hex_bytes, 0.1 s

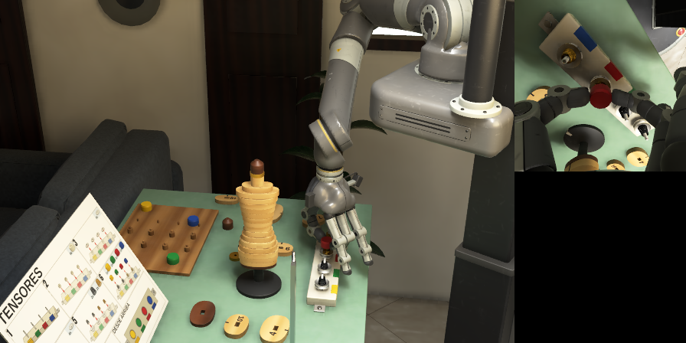R 152 923 1440, 0 100 -1, 59 -1 -81, 25, tips 0 -25 157, 30 105 172, 0 23 160, -30 100 174. Base. Camera 981, -1 45 89, 100 1 0

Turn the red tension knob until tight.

7F78018088178038B2EF680080080080081A7F28008008008008127F1800800800
